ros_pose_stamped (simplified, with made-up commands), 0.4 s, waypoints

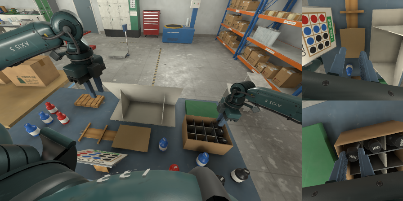R 567 -161 112, 0 0 -100, -97 -23 0, 23. L 330 348 324, 1 0 -100, 100 0 1, 27. Base. Head 23 43. Camera 106 32 586, 67 28 -68, 39 -92 0
right_pose: {position: {x: 0.5669, y: -0.1614, z: 0.1121}, orientation: {x: 0.785, y: -0.619, z: 0.000, w: 0.001}}
right_gripper: {position: 0.0229}
left_pose: {position: {x: 0.3304, y: 0.3478, z: 0.3245}, orientation: {x: 0.708, y: 0.707, z: 0.003, w: 0.001}}
left_gripper: {position: 0.0269}
base: {forward: 0.0000, left: 0.0000, turn_left: 0.000}
head: {pan: 0.399, tilt: 0.749}

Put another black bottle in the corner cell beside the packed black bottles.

right_pose: {position: {x: 0.5678, y: -0.1610, z: 0.0927}, orientation: {x: 0.785, y: -0.619, z: 0.000, w: 0.001}}
right_gripper: {position: 0.0197}
left_pose: {position: {x: 0.3303, y: 0.3478, z: 0.3244}, orientation: {x: 0.708, y: 0.707, z: 0.003, w: 0.001}}
base: {forward: -0.0001, left: 0.0000, turn_left: 0.000}
